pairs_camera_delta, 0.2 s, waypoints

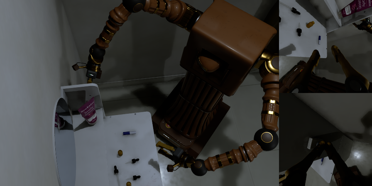R -259 -6 1360, -30 90 32, -11 -36 93, 0. L 102 263 1321, -75 -28 60, -23 -74 -63, 36. Camera 1475, 2 -43 -90

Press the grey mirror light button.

R: position x=+2 y=+2 z=-3 rotation rx=+0.2 ry=-0.3 rz=+0.1 | L: position x=+0 y=+0 z=+0
